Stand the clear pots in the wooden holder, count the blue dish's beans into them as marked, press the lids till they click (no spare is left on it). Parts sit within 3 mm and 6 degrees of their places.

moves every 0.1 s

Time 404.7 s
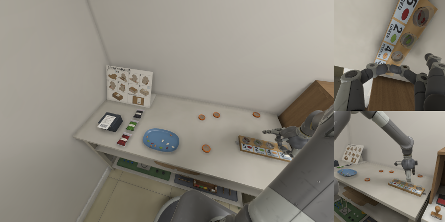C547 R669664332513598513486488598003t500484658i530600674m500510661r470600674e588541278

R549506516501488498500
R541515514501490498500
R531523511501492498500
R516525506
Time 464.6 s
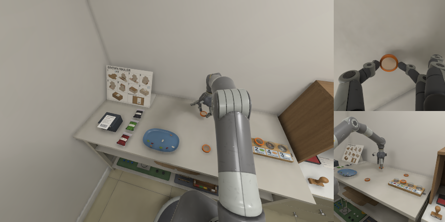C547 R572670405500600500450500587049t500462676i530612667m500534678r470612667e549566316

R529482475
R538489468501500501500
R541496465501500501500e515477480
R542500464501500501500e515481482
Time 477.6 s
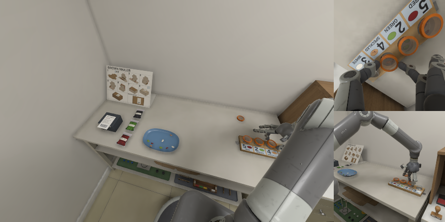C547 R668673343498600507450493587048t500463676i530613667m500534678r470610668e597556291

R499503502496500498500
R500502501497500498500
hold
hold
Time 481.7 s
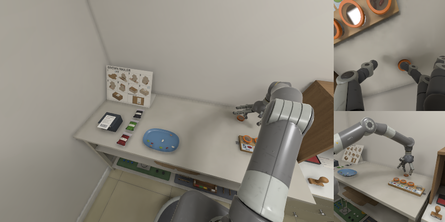C547 R652668387502600506423498564062t500456676i530622659m500541678r470624657e590572309

R486511545502487497500
R489521535502489497500
R493529523501492498500
R497528511
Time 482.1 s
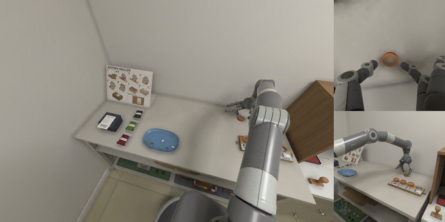C547 R647676402505600508414500550062t500456676i530622659m500541678r470624657e591587316

R500521503
R501510500
hold
R500500500501500500500
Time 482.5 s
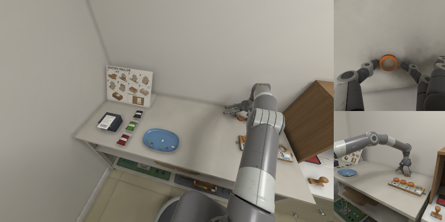C547 R647682403505600508413500550062t500456676i530622659m500541678r470624657e591590317

hold
hold
R501502500t500505500i500502498m500495500
R501503500
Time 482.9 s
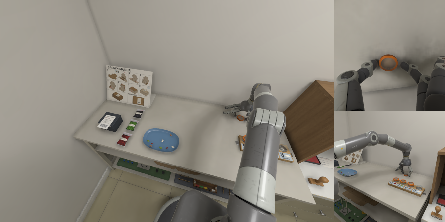C547 R647682403505599509413500550062t500456676i530622659m500541678r470624657e591590317

Rt500505500m500494500
Rt500506500m500494500
Rm500494500
Rt500506500m500494500
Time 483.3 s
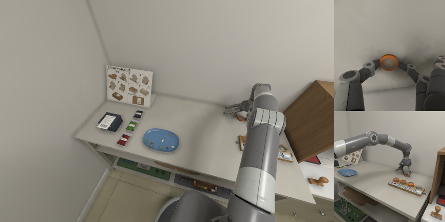C547 R647682404505599509413500550051t500461676i530621660m500535678r470624657e591590317

R499501500t500506500m500499500
R499499500t500503499i500502498m500495499r500498501
R500494500t500503499i500499500r500494505
R500488500t500503499i500498502m500492498r500493505
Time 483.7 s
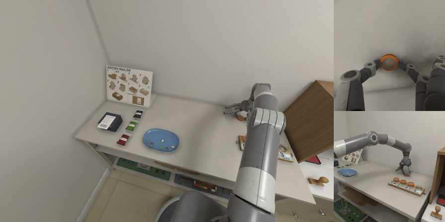C547 R647681403505599509413500550048t500463676i530620661m500534679r470622659e591589317

R500483500i500498501r500495504
R500483500r500495504
R500489500
Rt500504499i500503498m500494499r500496503
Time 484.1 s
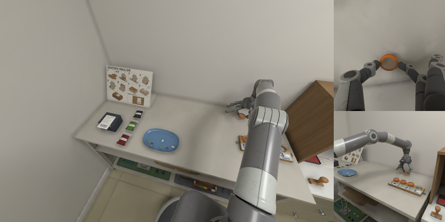C547 R647675404505599509413500550047t500463676i530613667m500533678r470616664e591587316

Ri500504497r500495504
hold
R500498500
R501490499
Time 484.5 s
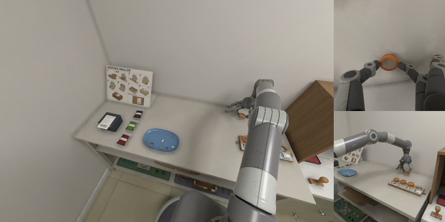C547 R647675403505599509413500550047t500463676i530615666m500534678r470611668e591587316

R503482496500501500500e496491498
R509479484500506500500
R515482472501510501500
R522488462501512501500
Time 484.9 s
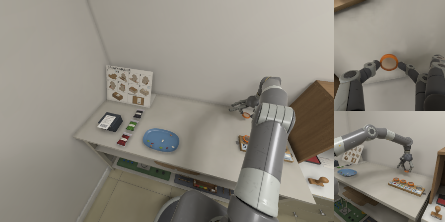C547 R650668399505599509416500555047t500463676i530615666m500534678r470611668e590578312

R525494457501513501500
R526499456501513501500
R526499455500513501500
R526500455500513501500
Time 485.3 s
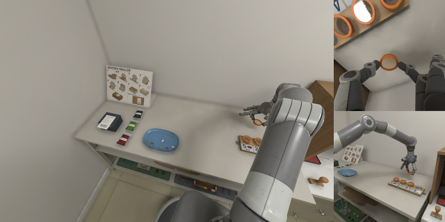C547 R662666378506599510431497572047t500463676i530615666m500534678r470611668e592566304

R526500456501513501500
R525500456501512501500
R526499455501512500500e505488485
R525500455501513500500
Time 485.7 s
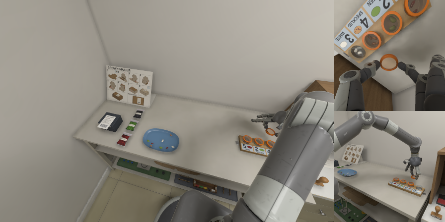C547 R673665358507599511446495584047t500463676i530615666m500534678r470611668e595559296

R524501457500513500500
R524503459500512500500
R521506464501511501500
R514510476501507500500
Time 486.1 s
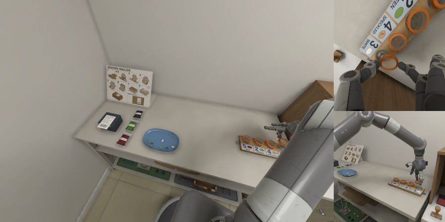C547 R683667340508599511462493592047t500463676i530615666m500534678r470611668e599557290

R507513487500503500500
R502509496
hold
hold
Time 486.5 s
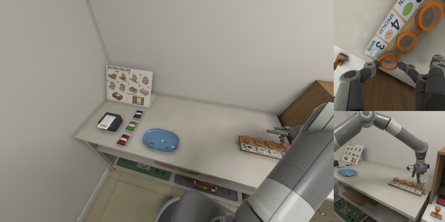C547 R685670337508599511465493593047t500463676i530615666m500534678r470611668e601558289

hold
R500503500
R500505500501500500500
R500504500
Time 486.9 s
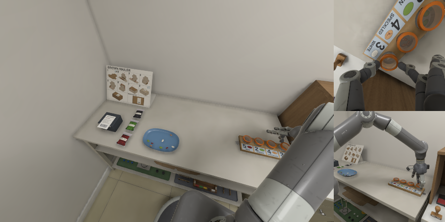C547 R685672337508599511465493593047t500463676i530615666m500534678r470611668e601558289

R500502501
R499502502
R499501502
R499501502498500499500
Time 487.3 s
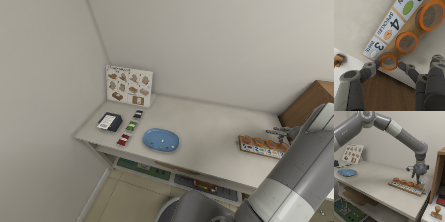C547 R685672337508599511465492593047t500463676i530615666m500534678r470611668e601558289

R499501502496500498500
R499502502495501498500
R500502500496501499500
hold
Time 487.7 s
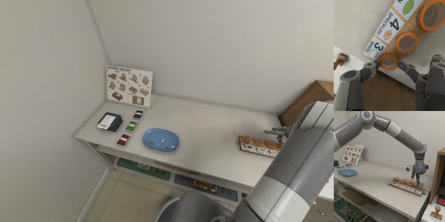C547 R685673338511599505466499594047t500463676i530615666m500534678r470611668e600560293

hold
hold
R500501500t500503499i500502499m500495499
Rt500501500i500501500m500498500
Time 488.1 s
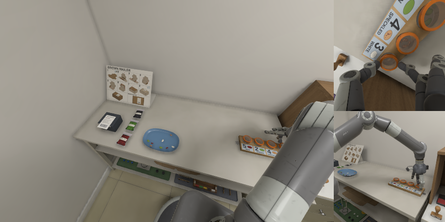C547 R685674338511599505466499594048t500463676i530615665m500534678r470611668e600560293

Rt500499500m500501500
R500499500t500498500i500499501m500502500
R500494500t500497500m500503500
R500488501t500495500m500504500
R497486506501500500500t500494500i500505496m500507500r500507495
